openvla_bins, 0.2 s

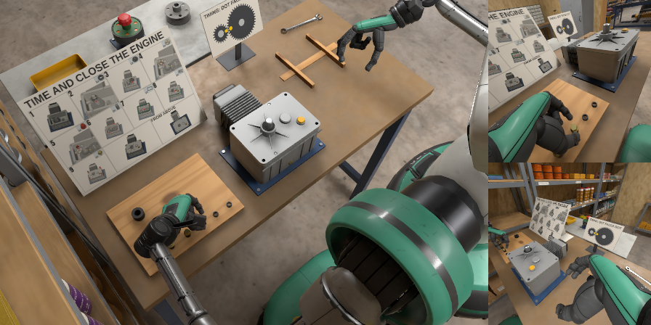R 292 -266 1101, -25 86 44, -90 -38 23, 57, tips 15 11 124, 24 82 125, 6 83 126, -10 40 66, -22 39 59. L -110 142 1070, 42 40 81, 14 85 -50, 14, tips 15 -26 125, 15 -67 126, 7 -44 74, -10 -40 66, -21 -39 59. Base. Camera 1926, 0 -50 -87

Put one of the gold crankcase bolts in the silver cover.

128 128 128 128 128 128 151 128 128 128 128 128 128 128 128 128 128 128 128 128 128 128 129 130 131 128 128 128 37 128 128 128 128 128 128 128 128 128 128 128 128 128 128 128 128 128 128
